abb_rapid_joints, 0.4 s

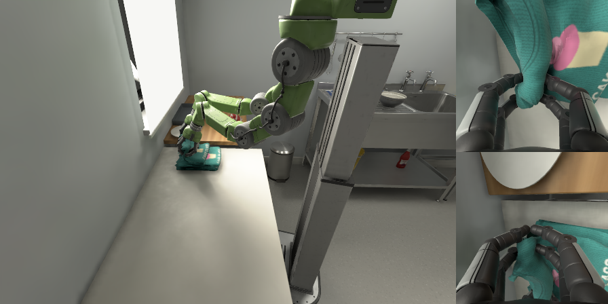R joints 2 1 40 55 163 85 -42, 633 -183 103, 41 11 -91, -87 -24 -43, 0, tips 18 -10 145, 18 5 145, -18 11 144, -18 -14 145. L joints -34 10 27 60 10 -96 79, 573 -33 104, 41 11 -90, -87 -24 -43, 20, tips 19 19 145, 18 -16 145, -18 -10 144, -18 13 144. Torso joints 824. Base. Camera 97 839 711, 23 -82 -53, -96 -27 1
T_ROB_R: MoveAbsJ [1.7,1.2,39.6,54.7,163.1,84.6,-42.4], vmax, fine, tool0;
T_ROB_R: g_MoveTo 0.0;
T_ROB_R: Set_thumb [18.0,-9.9,145.3];
T_ROB_R: Set_index [18.4,5.0,144.8];
T_ROB_R: Set_middle [-18.4,10.9,144.1];
T_ROB_R: Set_ring [-18.4,-14.4,145.4];
T_ROB_L: MoveAbsJ [-33.7,9.7,27.4,59.6,9.9,-95.8,78.9], vmax, fine, tool0;
T_ROB_L: g_MoveTo 19.7;
T_ROB_L: Set_thumb [18.6,19.4,145.4];
T_ROB_L: Set_index [18.4,-16.3,145.1];
T_ROB_L: Set_middle [-18.4,-10.0,143.7];
T_ROB_L: Set_ring [-18.4,13.3,143.8];
Set_torso [824.2];
Set_base [0.0,0.0,0.0];

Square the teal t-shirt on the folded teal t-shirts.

T_ROB_R: MoveAbsJ [1.4,2.0,39.7,53.9,162.1,85.8,-42.5], vmax, fine, tool0;
T_ROB_R: g_MoveTo 68.4;
T_ROB_R: Set_thumb [18.0,-42.4,146.7];
T_ROB_R: Set_index [18.4,41.6,146.9];
T_ROB_R: Set_middle [-18.4,43.1,147.1];
T_ROB_R: Set_ring [-18.4,-43.1,146.9];
T_ROB_L: MoveAbsJ [-33.5,9.9,27.4,59.6,9.9,-95.9,78.7], vmax, fine, tool0;
T_ROB_L: g_MoveTo 85.1;
T_ROB_L: Set_thumb [18.6,49.8,146.8];
T_ROB_L: Set_index [18.4,-49.8,146.5];
T_ROB_L: Set_middle [-18.4,-49.0,146.3];
T_ROB_L: Set_ring [-18.4,49.8,146.0];
Set_base [-0.2,0.2,0.0];
